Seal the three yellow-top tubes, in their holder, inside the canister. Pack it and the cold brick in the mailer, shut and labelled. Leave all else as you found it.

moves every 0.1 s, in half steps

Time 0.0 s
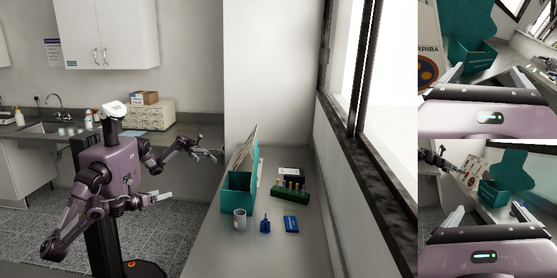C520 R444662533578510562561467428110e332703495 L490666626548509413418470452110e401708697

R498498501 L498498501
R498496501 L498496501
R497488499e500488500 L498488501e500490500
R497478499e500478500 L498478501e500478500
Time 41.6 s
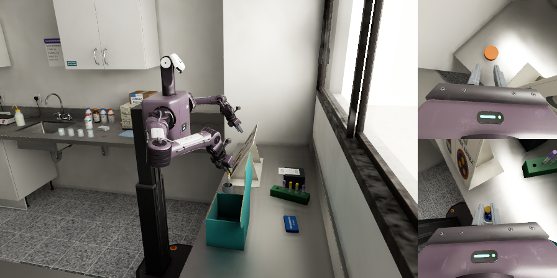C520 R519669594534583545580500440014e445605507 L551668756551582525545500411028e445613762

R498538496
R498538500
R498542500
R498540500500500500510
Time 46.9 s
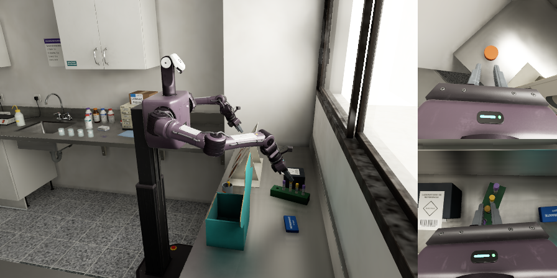C520 R600678588558581493488500401014e499612548 L551668756551582525545500411028e444613762

R492422494500498500500
R481422479500490500500
R464424463500482500500
R442430464502476500500
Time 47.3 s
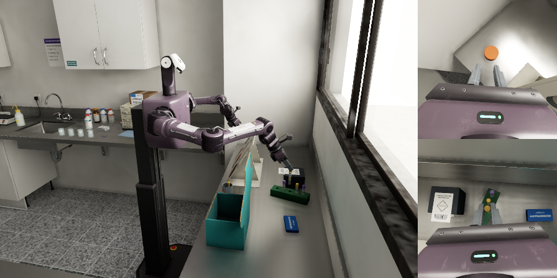C520 R596662584558581497495500400014e495605540 L551669756551582525545500411028e444613762

R423438471502472500500e447474426
R407450486500472500500
R400458498500472500500
R396470504500472502500
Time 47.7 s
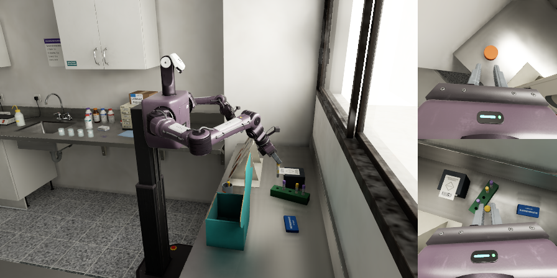C520 R577650581559581509515500401014e482601524 L551668756551582525545500411028e444612762

R396478506500472502500
R394484507500470502500
R392490501500468502500
R390498495502468500500
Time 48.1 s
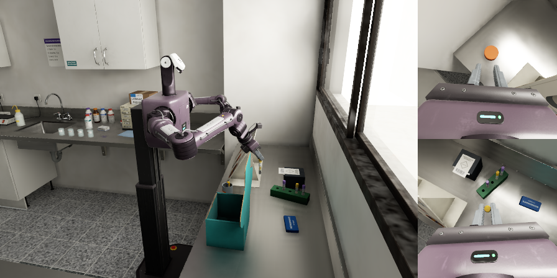C520 R555646582555581521537500407014e467601514 L551668756551582525545500411028e444612762

R391504489502470500500
R393514481500470502500
R397522472500470502500
R403530468502472500500
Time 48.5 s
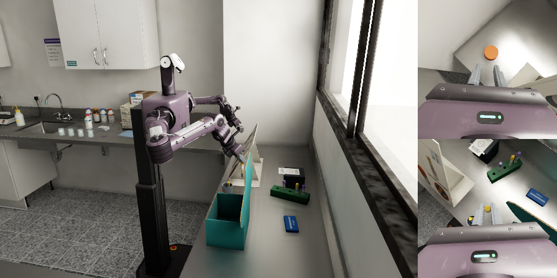C520 R532649578548581533556500417014e444600506 L551668756551582525545500411028e444612762

R408536464502476500500
R425534469500482500500
R443528476500488500500
R467518487500494502500
